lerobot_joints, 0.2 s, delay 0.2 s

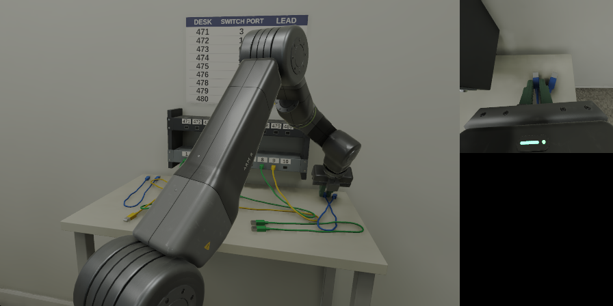R joints 6 50 61 29 39 -49, 780 -69 819, 55 25 -80, 41 -91 0, 12. Torso joints 312. Base. Camera -145 -244 1144, 84 50 -22, 51 -86 3
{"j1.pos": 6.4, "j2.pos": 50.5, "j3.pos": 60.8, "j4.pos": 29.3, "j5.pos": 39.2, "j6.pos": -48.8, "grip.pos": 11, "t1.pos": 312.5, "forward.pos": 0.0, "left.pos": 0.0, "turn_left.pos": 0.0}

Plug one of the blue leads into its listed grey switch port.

{"j1.pos": 6.3, "j2.pos": 44.0, "j3.pos": 64.0, "j4.pos": 26.9, "j5.pos": 42.4, "j6.pos": -45.8, "grip.pos": 0, "t1.pos": 312.6, "forward.pos": 0.1, "left.pos": 0.1, "turn_left.pos": 0.0}
